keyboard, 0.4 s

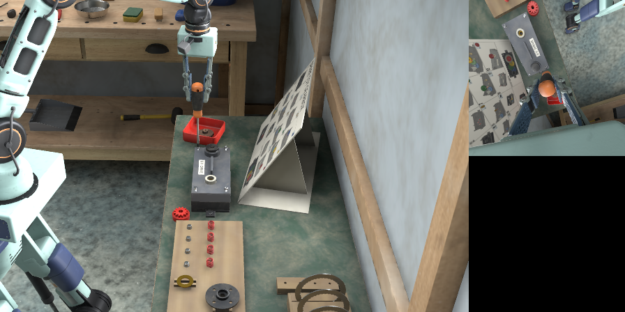R -79 804 1497, -1 100 0, -99 -1 11, 32. Base. Camera 1051, 1 56 83, 100 -3 0

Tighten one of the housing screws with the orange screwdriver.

> a1 r4 s1 q35 x10
